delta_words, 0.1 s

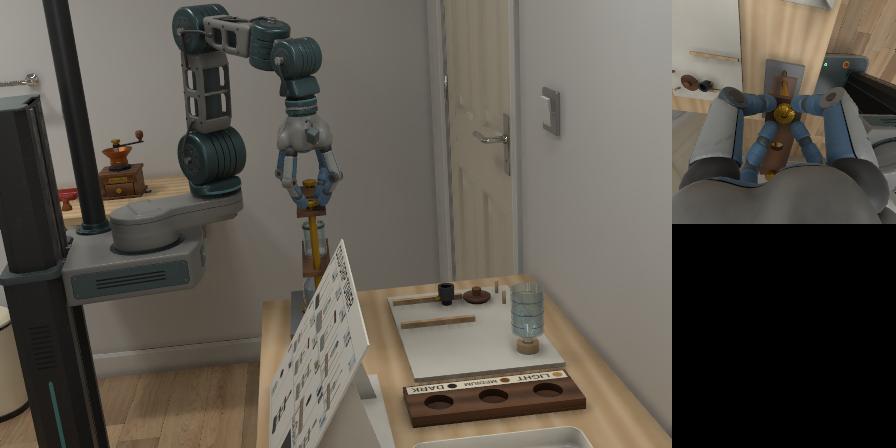R -82 395 1483, 0 100 1, -84 0 54, 36, tips 0 -27 156, 26 0 156, 0 28 157, -27 0 156. Base. Camera 692, -2 29 96, 100 8 0

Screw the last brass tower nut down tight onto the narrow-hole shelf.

R ccw 17 close 18t500509496i487500494m500485494r514500494 B500500500
